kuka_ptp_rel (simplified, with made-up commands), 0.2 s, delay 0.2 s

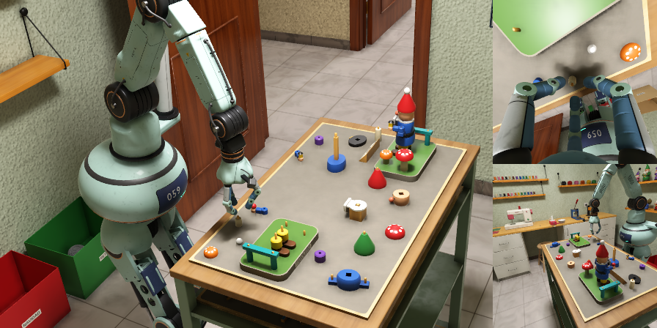R joints 12 21 126 2 28 135, 370 -81 94, 0 0 -100, -86 -52 0, 33, tips 0 -25 146, 21 12 146, -21 12 146. Torso joints 306. Base. Camera 1229 -1314 1126, -47 71 -52, 86 51 -9

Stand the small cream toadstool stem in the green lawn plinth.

PTP_REL {A1 -0.58, A2 0.28, A3 1.26, A4 0.01, A5 -1.55, A6 0.53}
GRIP(33.1)
